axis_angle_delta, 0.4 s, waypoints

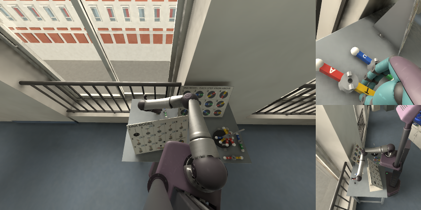R 429 351 30, 7 5 -100, 54 -84 0, 10, tips 15 35 124, 24 59 126, 7 59 125, -10 41 57, -21 40 52. Base. Camera 6 180 920, 47 18 -86, 36 -93 0

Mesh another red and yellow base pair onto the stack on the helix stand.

position: 1.8 -3.6 9.1; rotation: -0.51 -0.36 0.78 9.9; gripper: 0.0; thumb: 0.1 1.2 -0.3; index: -0.1 -0.6 -0.2; middle: -0.1 -0.6 -0.1; ring: 0.0 0.1 -0.1; little: 0.0 0.1 -0.1
